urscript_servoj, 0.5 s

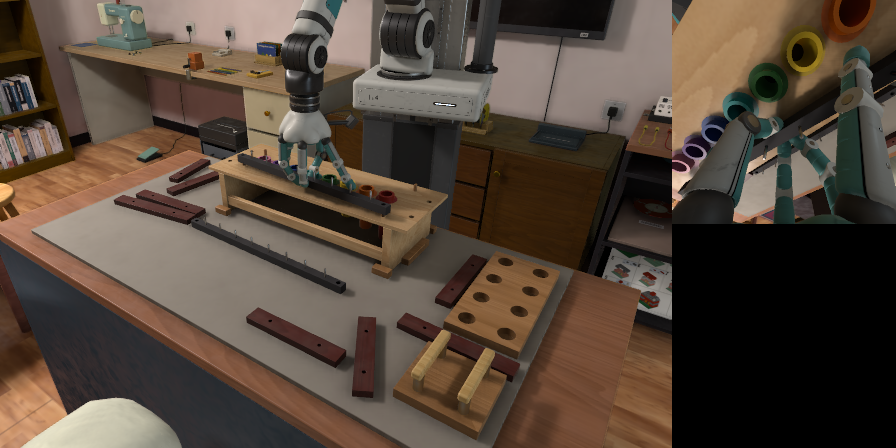R joints 11 22 121 -1 36 8, 505 -91 142, 3 -1 -100, 95 -31 3, 12, tips 0 -15 146, 98 -32 141, 8 11 146, -8 11 146, -89 -29 145. Torso joints 711. Base. Camera 1354 310 571, -81 -32 -50, -36 93 0
servoj([0.1994, 0.3815, 2.1034, -0.0143, 0.6250, 0.1325])
rq_move(235)
set_thumb([0.000, -0.015, 0.146])
set_index([0.098, -0.032, 0.141])
set_middle([0.008, 0.011, 0.146])
set_ring([-0.008, 0.011, 0.146])
set_little([-0.089, -0.029, 0.145])
set_torso([0.711])
set_base([0.000, 0.000, 0.0000])

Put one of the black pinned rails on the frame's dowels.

servoj([0.1991, 0.3991, 2.1038, -0.0144, 0.6070, 0.1331])
rq_move(231)
set_thumb([0.000, 0.014, 0.124])
set_index([0.100, -0.033, 0.140])
set_middle([0.010, -0.013, 0.134])
set_ring([-0.010, -0.013, 0.134])
